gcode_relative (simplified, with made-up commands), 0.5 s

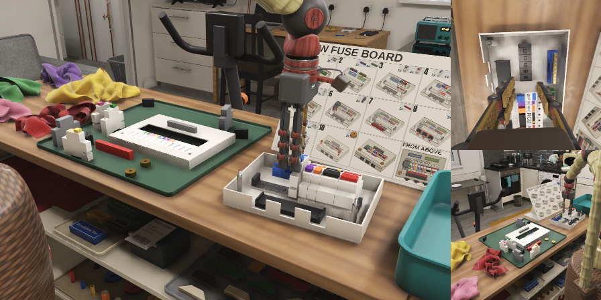R 644 -278 98, 0 0 -100, 93 38 0, 44. Base. Camera 24 -811 480, 58 70 -42, 77 -63 0

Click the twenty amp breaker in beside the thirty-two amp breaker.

G91 G1 X-0.1 Y-1.6 Z-16.8 A0.0 B0.0 C-0.5 S29.8
